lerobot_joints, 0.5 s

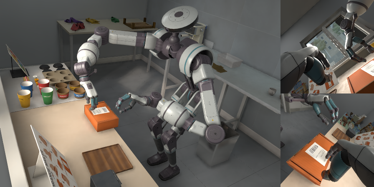R joints 123 36 -104 91 113 -56 -49, 739 -54 861, 1 -14 -99, -8 99 -14, 48, tips 21 24 153, 30 92 155, 6 92 154. L joints 43 49 -48 140 -48 -65 72, 622 147 920, 85 5 -53, -53 8 -84, 26, tips 21 -35 153, 29 -81 154, 6 -81 154. Torso joints 387. Base. Camera 1297 1310 1784, -50 -72 -48, -85 52 11
{"right_j1.pos": 123.0, "right_j2.pos": 36.1, "right_j3.pos": -104.2, "right_j4.pos": 91.1, "right_j5.pos": 113.5, "right_j6.pos": -56.1, "right_j7.pos": -48.9, "right_grip.pos": 41, "right_thumb_x.pos": 21.2, "right_thumb_y.pos": 23.6, "right_thumb_z.pos": 153.2, "right_index_x.pos": 29.7, "right_index_y.pos": 92.5, "right_index_z.pos": 154.6, "right_middle_x.pos": 6.0, "right_middle_y.pos": 92.3, "right_middle_z.pos": 154.3, "left_j1.pos": 43.0, "left_j2.pos": 48.9, "left_j3.pos": -48.0, "left_j4.pos": 139.8, "left_j5.pos": -47.6, "left_j6.pos": -65.5, "left_j7.pos": 72.2, "left_grip.pos": 22, "left_thumb_x.pos": 21.5, "left_thumb_y.pos": -35.0, "left_thumb_z.pos": 153.4, "left_index_x.pos": 29.4, "left_index_y.pos": -80.9, "left_index_z.pos": 154.3, "left_middle_x.pos": 5.9, "left_middle_y.pos": -81.4, "left_middle_z.pos": 154.5, "t1.pos": 386.9, "forward.pos": 0.0, "left.pos": 0.0, "turn_left.pos": 0.0}

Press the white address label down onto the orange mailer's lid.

{"right_j1.pos": 121.6, "right_j2.pos": 35.8, "right_j3.pos": -104.5, "right_j4.pos": 90.5, "right_j5.pos": 112.8, "right_j6.pos": -55.1, "right_j7.pos": -49.2, "right_grip.pos": 41, "right_thumb_x.pos": 21.3, "right_thumb_y.pos": 23.7, "right_thumb_z.pos": 153.2, "right_index_x.pos": 29.8, "right_index_y.pos": 92.8, "right_index_z.pos": 154.5, "right_middle_x.pos": 6.0, "right_middle_y.pos": 92.5, "right_middle_z.pos": 154.4, "left_j1.pos": 42.6, "left_j2.pos": 50.6, "left_j3.pos": -47.2, "left_j4.pos": 140.1, "left_j5.pos": -47.2, "left_j6.pos": -65.3, "left_j7.pos": 73.4, "left_grip.pos": 22, "left_thumb_x.pos": 21.6, "left_thumb_y.pos": -35.3, "left_thumb_z.pos": 153.1, "left_index_x.pos": 29.4, "left_index_y.pos": -81.0, "left_index_z.pos": 154.3, "left_middle_x.pos": 5.9, "left_middle_y.pos": -81.2, "left_middle_z.pos": 154.5, "t1.pos": 386.1, "forward.pos": 0.1, "left.pos": 0.0, "turn_left.pos": 0.0}
